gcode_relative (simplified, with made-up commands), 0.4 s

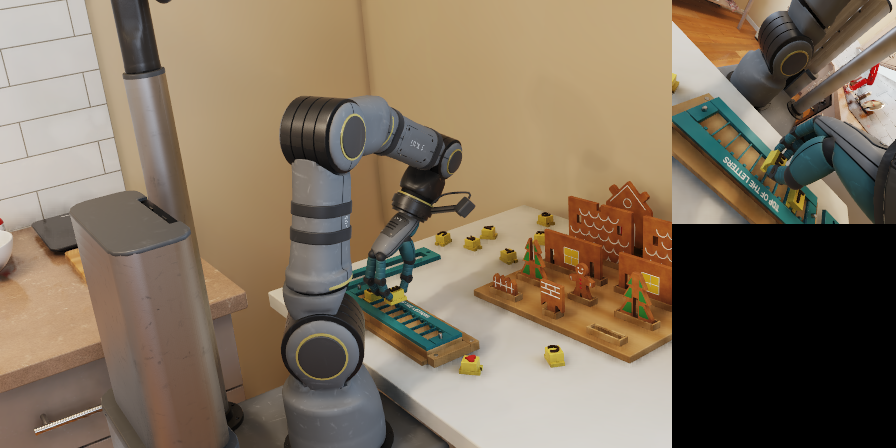R 253 133 65, 0 1 -100, -100 0 0, 17, tips 13 25 104, 18 54 105, 3 55 105. Base. Camera -358 -873 618, 43 83 -35, 86 -50 -12

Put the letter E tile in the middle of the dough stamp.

G91 G1 X0.8 Y0.1 Z-12.0 A-0.3 B0.4 C0.5 S2.1
